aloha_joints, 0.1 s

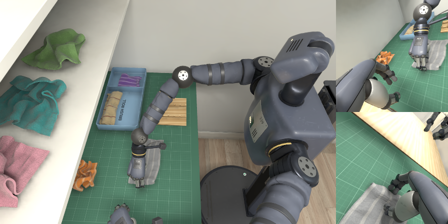R joints 88 -1 -127 58 -34 32 121, 565 99 795, 0 -2 -100, 8 100 -2, 32, tips 16 28 123, 24 77 125, 7 72 124, -10 40 59, -21 39 53. L joints 112 55 -143 81 -5 38 107, 579 299 922, -4 -32 -95, -70 69 -21, 23, tips 15 -27 124, 24 -66 125, 6 -66 125, -10 -40 66, -22 -39 60. Torso joints 676. Base. Camera 427 545 1840, 3 -63 -78, -100 -5 0
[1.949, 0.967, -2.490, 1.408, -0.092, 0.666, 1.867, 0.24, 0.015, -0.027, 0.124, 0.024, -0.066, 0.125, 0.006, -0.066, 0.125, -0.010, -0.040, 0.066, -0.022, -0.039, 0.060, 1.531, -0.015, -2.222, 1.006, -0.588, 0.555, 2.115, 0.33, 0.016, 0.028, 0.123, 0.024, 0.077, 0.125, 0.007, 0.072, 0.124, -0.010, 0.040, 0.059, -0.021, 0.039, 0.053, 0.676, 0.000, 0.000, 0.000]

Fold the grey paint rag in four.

[1.947, 0.964, -2.489, 1.406, -0.091, 0.666, 1.868, 0.24, 0.015, -0.027, 0.124, 0.024, -0.066, 0.125, 0.006, -0.066, 0.125, -0.010, -0.040, 0.066, -0.021, -0.039, 0.059, 1.526, -0.011, -2.222, 1.004, -0.611, 0.567, 2.118, 0.23, 0.016, 0.031, 0.123, 0.023, 0.069, 0.125, 0.007, 0.069, 0.124, -0.010, 0.041, 0.057, -0.021, 0.040, 0.052, 0.676, 0.000, 0.000, 0.000]
